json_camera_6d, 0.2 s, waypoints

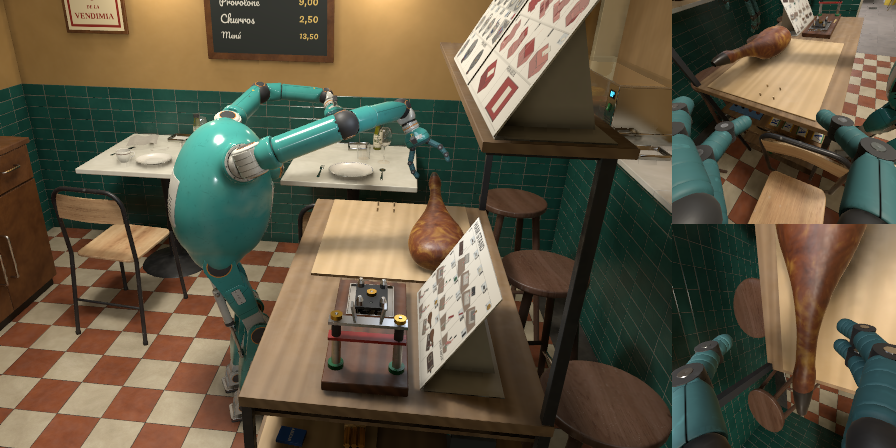R 345 -208 1984, 48 87 10, -85 43 31, 107, tips 0 -63 146, 12 61 147, -12 61 147. L 28 -412 2359, 32 73 -60, -95 23 -22, 93, tips 0 43 145, 12 -92 137, -12 -42 147. Base. Camera 1767, 1 -91 -42
{"right": {"position": [0.345, -0.208, 1.984], "rotation": [-0.228, 0.233, -0.945, -0.848, 0.429, 0.311], "gripper": 0.107, "thumb": [0.000, -0.063, 0.146], "index": [0.012, 0.061, 0.147], "middle": [-0.012, 0.061, 0.147]}, "left": {"position": [0.028, -0.412, 2.359], "rotation": [0.018, -0.640, -0.768, -0.948, 0.233, -0.216], "gripper": 0.093, "thumb": [0.000, 0.043, 0.145], "index": [0.012, -0.092, 0.137], "middle": [-0.012, -0.042, 0.147]}, "base": [0.000, 0.000, 0.000]}

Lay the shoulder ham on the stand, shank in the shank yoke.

{"right": {"position": [0.344, -0.159, 2.008], "rotation": [-0.228, 0.235, -0.945, -0.848, 0.428, 0.311], "gripper": 0.092, "thumb": [0.000, -0.058, 0.145], "index": [0.012, 0.050, 0.147], "middle": [-0.012, 0.050, 0.147]}, "left": {"position": [0.027, -0.413, 2.359], "rotation": [0.017, -0.640, -0.768, -0.948, 0.233, -0.216], "gripper": 0.093, "thumb": [0.000, 0.043, 0.146], "index": [0.012, -0.092, 0.137], "middle": [-0.012, -0.043, 0.147]}, "base": [0.000, 0.000, 0.000]}
